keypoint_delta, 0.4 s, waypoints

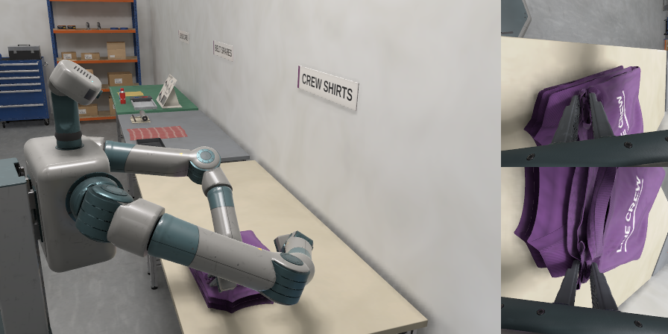R 100 865 1427, -22 70 68, -27 -71 65, 20. L -113 863 1340, -28 70 66, -27 -72 64, 19. Base. Camera 1750, 0 33 94, 100 -1 0

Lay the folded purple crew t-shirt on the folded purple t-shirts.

R508490480509512482510524481 L509490480505523483508516478 B500500500
